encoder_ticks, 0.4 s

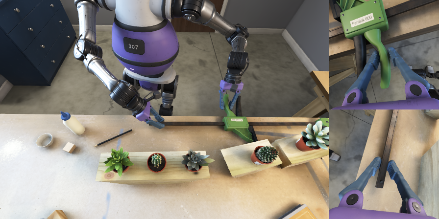R joints 63 -17 -63 47 -106 63 -60, 517 245 925, -3 66 -75, 94 28 20, 17. L joints -40 50 42 128 53 -75 -159, 346 519 922, 49 10 -86, 23 -97 1, 19. Torso joints 264. Camera 830 340 1516, -54 -13 -83, -26 96 2
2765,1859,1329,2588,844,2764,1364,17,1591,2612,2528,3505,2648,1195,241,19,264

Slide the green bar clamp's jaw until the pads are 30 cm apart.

2766,1863,1323,2596,832,2760,1372,49,1587,2613,2537,3501,2651,1189,233,49,265
